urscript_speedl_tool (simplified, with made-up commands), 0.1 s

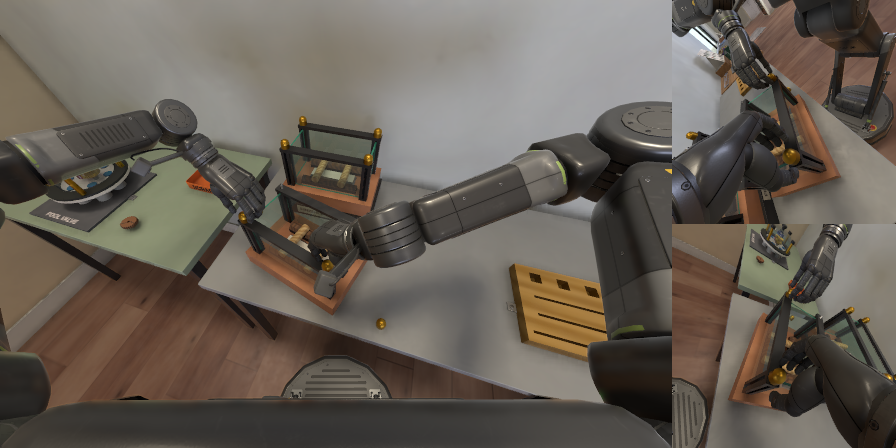R -13 438 238, 0 100 -1, -70 0 71, 43, tips 15 18 124, 21 76 126, 4 76 125, -13 76 121, -28 78 109. L -229 430 373, 0 100 0, -90 0 44, 43, tips 15 -18 124, 21 -75 125, 4 -75 125, -12 -76 122, -28 -78 109. Base. Head 0 51. Camera 654, 0 79 62, 100 0 0

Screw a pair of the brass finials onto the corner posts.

right: speedl(in_tool([0.000, 0.000, 0.000, 0.00, 0.00, 0.00]), a=5)
right: rq_move(142)
right: set_thumb([0.000, 0.000, 0.000])
right: set_index([0.000, 0.000, 0.000])
right: set_middle([0.000, 0.000, 0.000])
right: set_ring([0.000, 0.000, 0.000])
right: set_little([0.000, 0.000, 0.000])
left: speedl(in_tool([0.000, 0.000, 0.000, 0.00, 0.00, 0.00]), a=5)
left: rq_move(142)
left: set_thumb([0.000, 0.000, 0.000])
left: set_index([0.000, 0.000, 0.000])
left: set_middle([0.000, 0.000, 0.000])
left: set_ring([0.000, 0.000, 0.000])
left: set_little([0.000, 0.000, 0.000])
set_base([0.000, 0.000, 0.00])
set_head([0.00, 0.00])
